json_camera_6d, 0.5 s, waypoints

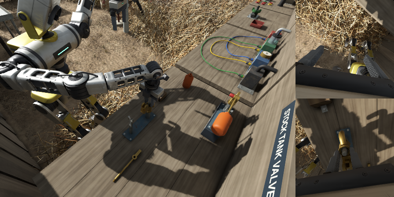R 9 20 758, -7 65 76, 77 52 -37, 27. L -160 -426 835, -8 65 76, -31 71 -63, 110. Base. Camera 731, 8 -65 -76
{"right": {"position": [0.009, 0.020, 0.758], "rotation": [0.636, -0.556, 0.535, 0.768, 0.524, -0.369], "gripper": 0.027}, "left": {"position": [-0.160, -0.426, 0.835], "rotation": [0.946, 0.286, -0.150, -0.314, 0.706, -0.634], "gripper": 0.110}, "base": [0.000, 0.000, 0.000]}

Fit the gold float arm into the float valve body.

{"right": {"position": [0.010, 0.002, 0.730], "rotation": [0.636, -0.556, 0.535, 0.768, 0.524, -0.368], "gripper": 0.027}, "left": {"position": [-0.160, -0.426, 0.835], "rotation": [0.946, 0.287, -0.148, -0.314, 0.707, -0.634], "gripper": 0.110}, "base": [0.000, 0.000, 0.000]}
